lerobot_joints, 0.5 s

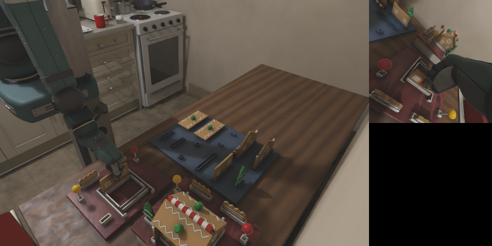R joints -92 32 128 -19 -1, 32 488 931, 0 4 -100, -3 100 4, 1, tips 15 37 124, 24 53 125, 6 53 125. Torso joints 706. Base. Camera 217 941 1456, -58 -55 -61, -69 72 0
{"j1.pos": -91.5, "j2.pos": 32.3, "j3.pos": 128.0, "j4.pos": -19.4, "j5.pos": -0.5, "grip.pos": 1, "thumb_x.pos": 15.3, "thumb_y.pos": 37.1, "thumb_z.pos": 123.6, "index_x.pos": 23.6, "index_y.pos": 52.6, "index_z.pos": 125.3, "middle_x.pos": 5.8, "middle_y.pos": 53.2, "middle_z.pos": 124.7, "t1.pos": 706.0, "forward.pos": 0.0, "left.pos": 0.0, "turn_left.pos": 0.0}

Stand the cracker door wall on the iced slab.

{"j1.pos": -91.6, "j2.pos": 33.2, "j3.pos": 127.8, "j4.pos": -20.2, "j5.pos": -0.5, "grip.pos": 11, "thumb_x.pos": 15.0, "thumb_y.pos": 31.0, "thumb_z.pos": 123.9, "index_x.pos": 24.1, "index_y.pos": 58.3, "index_z.pos": 125.3, "middle_x.pos": 5.9, "middle_y.pos": 59.1, "middle_z.pos": 124.8, "t1.pos": 706.0, "forward.pos": 0.0, "left.pos": 0.0, "turn_left.pos": 0.0}
